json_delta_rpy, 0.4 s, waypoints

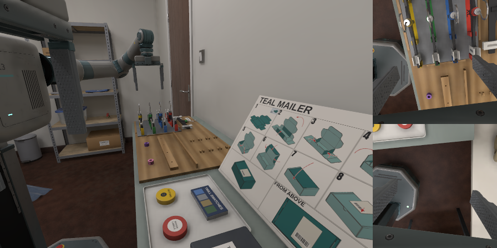R 457 -393 276, 0 0 -100, 0 -100 0, 128. L 462 425 266, 0 0 -100, 97 24 0, 128. Base. Camera 612 -589 352, 5 96 -29, 100 -6 -3

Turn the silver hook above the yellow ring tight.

{"right": {"position": {"x": -0.9, "y": 0.1, "z": 0.9}}, "left": {"position": {"x": 11.7, "y": -10.3, "z": 4.1}, "rotation": {"roll": -0.1, "pitch": -0.4, "yaw": 0.0}}, "base": {"forward": 0.0, "left": -0.1, "turn_left": 0.0}}
